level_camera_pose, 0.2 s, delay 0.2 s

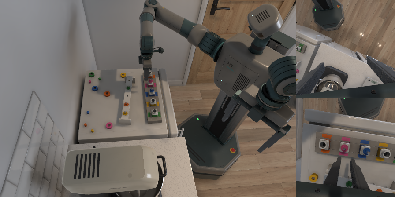R 18 966 914, 0 100 0, 10 0 -100, 28. L 324 589 324, 0 100 0, 64 0 -77, 128. Base. Camera 1940, 3 79 61, 100 -3 0
R505742479500600500510500400028 L581647331500600500564500423128 B500500500

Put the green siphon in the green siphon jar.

R482742470500600499510499400033
